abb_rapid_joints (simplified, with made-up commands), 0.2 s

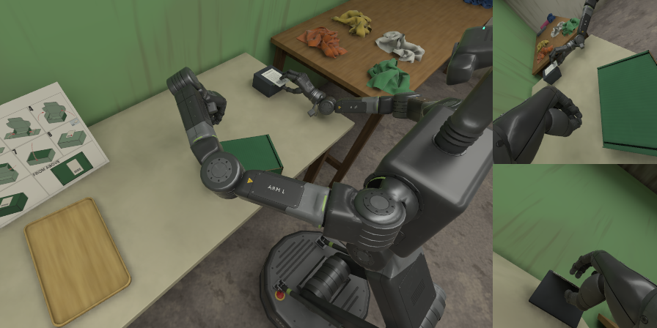R joints 43 48 -66 73 -96 -39 161, 654 -307 858, 90 16 -41, 40 7 91, 32, tips 15 23 124, 24 70 125, 6 70 125, -10 40 66, -21 39 59. L joints 80 26 -62 53 100 -85 -67, 596 148 939, 1 0 -100, 0 100 0, 0, tips 15 -41 124, 21 -51 125, 4 -50 125, -12 -51 122, -28 -90 109. Torso joints 272. Base. Camera 52 618 1644, 38 -48 -79, -69 -72 10
T_ROB_R: MoveAbsJ [42.8,47.7,-66.1,72.6,-96.4,-39.3,160.7], v10, fine, tool0;
T_ROB_R: g_MoveTo 31.5;
T_ROB_R: Set_thumb [15.1,23.4,123.9];
T_ROB_R: Set_index [23.6,69.9,125.1];
T_ROB_R: Set_middle [6.1,70.1,125.2];
T_ROB_R: Set_ring [-9.8,40.3,66.3];
T_ROB_R: Set_little [-21.4,39.4,59.4];
T_ROB_L: MoveAbsJ [80.1,25.6,-61.6,52.8,100.4,-85.0,-66.6], v10, fine, tool0;
T_ROB_L: g_MoveTo 0.0;
T_ROB_L: Set_thumb [14.9,-41.1,124.0];
T_ROB_L: Set_index [21.1,-51.4,125.4];
T_ROB_L: Set_middle [4.3,-49.8,124.9];
T_ROB_L: Set_ring [-12.1,-50.5,121.9];
T_ROB_L: Set_little [-27.7,-90.0,109.0];
Set_torso [271.8];
Set_base [0.0,0.0,0.0];

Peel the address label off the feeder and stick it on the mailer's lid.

T_ROB_R: MoveAbsJ [43.2,47.3,-66.2,72.0,-96.5,-39.1,160.7], v20, fine, tool0;
T_ROB_R: g_MoveTo 31.4;
T_ROB_R: Set_thumb [15.2,23.3,123.9];
T_ROB_R: Set_index [23.6,69.4,125.1];
T_ROB_R: Set_middle [6.0,70.3,125.0];
T_ROB_R: Set_ring [-9.9,40.4,66.6];
T_ROB_R: Set_little [-21.2,39.4,59.2];
T_ROB_L: Set_thumb [15.2,-44.0,123.0];
T_ROB_L: Set_index [20.6,-48.4,123.9];
T_ROB_L: Set_middle [4.4,-49.8,124.5];
T_ROB_L: Set_little [-27.5,-90.2,109.0];
